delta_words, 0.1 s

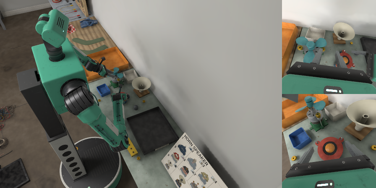R -167 1291 1148, 1 64 77, 100 0 -1, 110. L -238 1186 1281, 71 66 23, 35 -6 -93, 44. Base. Camera 2183, 0 75 67, 100 0 0

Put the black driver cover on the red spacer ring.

R right 3 near 5 cw 1 L right 0 tipaway 0 B500500500
